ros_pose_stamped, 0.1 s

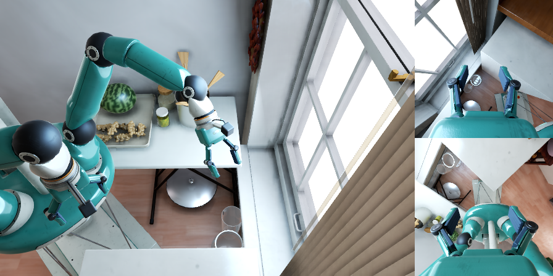R 436 48 371, 0 0 -100, 0 -100 0, 96. L 567 391 294, 65 -12 -75, -19 -98 -1, 64. Camera 848 27 990, -44 45 -78, 72 70 0
right_pose: {position: {x: 0.4363, y: 0.0481, z: 0.3714}, orientation: {x: -1.000, y: 0.000, z: 0.000, w: 0.000}}
right_gripper: {position: 0.0960}
left_pose: {position: {x: 0.5670, y: 0.3911, z: 0.2936}, orientation: {x: 0.932, y: -0.093, z: 0.350, w: 0.030}}
left_gripper: {position: 0.0640}

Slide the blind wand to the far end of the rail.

right_pose: {position: {x: 0.4363, y: 0.0480, z: 0.3713}, orientation: {x: -1.000, y: 0.000, z: 0.000, w: 0.000}}
left_pose: {position: {x: 0.6197, y: 0.3777, z: 0.2802}, orientation: {x: 0.905, y: -0.072, z: 0.418, w: 0.022}}
